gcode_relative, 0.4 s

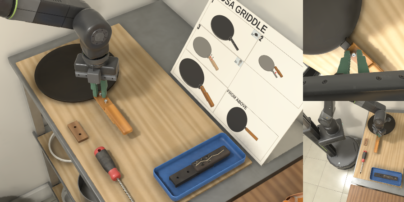R 485 -289 62, 0 0 -100, 39 -92 -1, 14. Camera -215 -880 996, 58 35 -73, 52 -86 0

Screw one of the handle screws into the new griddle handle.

G91 G1 X0.3 Y0.7 Z-0.4 A-0.1 B-0.4 C47.3 S13.8
